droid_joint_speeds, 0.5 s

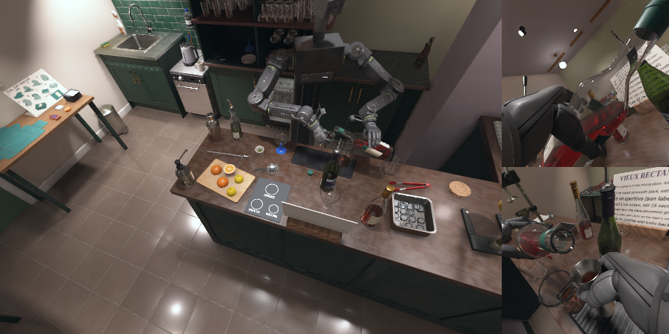R joints 67 35 -73 100 68 -50 85, 548 18 212, -22 74 -63, 95 1 -31, 1, tips 13 31 103, 20 47 105, 5 42 104, -9 36 47, -18 35 43. L joints 42 47 -51 110 -6 -46 72, 633 172 238, 68 -15 -72, -73 3 -69, 70, tips 13 5 104, 18 -82 106, 5 -74 107, -11 -75 103, -23 -79 90. Torso joints 923. Base. Camera 1430 -316 1141, -61 -8 -79, 0 99 -10

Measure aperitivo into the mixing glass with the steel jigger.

[-0.29, -0.04, 0.11, 0.05, -0.88, 0.42, 0.19, 1.00, 0.000, 0.000, 0.000, 0.000, 0.000, 0.000, 0.000, 0.000, 0.000, 0.000, 0.000, 0.000, 0.000, 0.000, 0.000, -0.10, 0.09, 0.29, 0.09, 0.46, 0.01, 0.42, 0.31, 0.000, 0.000, 0.000, 0.000, 0.000, 0.000, 0.000, 0.000, 0.000, 0.000, 0.000, 0.000, 0.000, 0.000, 0.000, 0.002, 0.000, 0.000, 0.000]
